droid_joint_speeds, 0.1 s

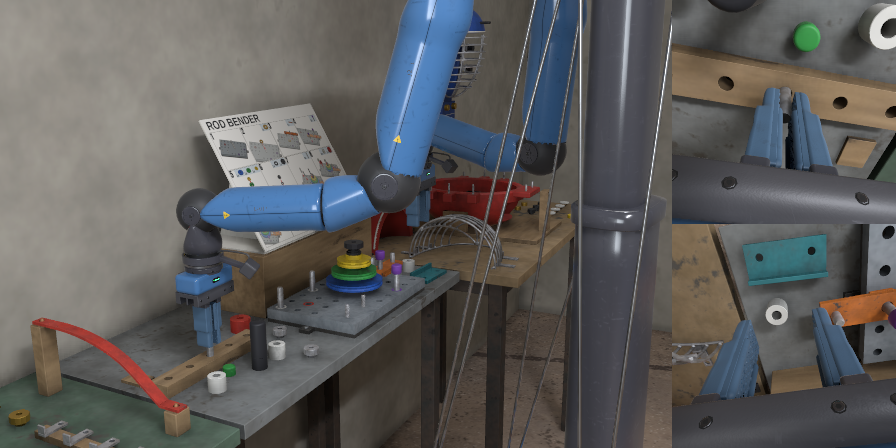R joints 10 -3 106 0 -104 -16, 413 -272 137, 0 0 -100, -11 99 0, 46. L joints 25 8 79 0 -87 -19, 445 381 56, 0 -1 -100, -10 99 -1, 10. Torso joints 823. Base. Camera -472 1233 546, 58 -78 -23, -80 -59 -2

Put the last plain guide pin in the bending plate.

[0.00, 0.00, 0.00, 0.00, 0.00, 0.00, 0.51, 0.00, -0.02, 0.14, 0.00, -0.12, 0.00, 1.00, 0.000, 0.000, 0.000, 0.00]
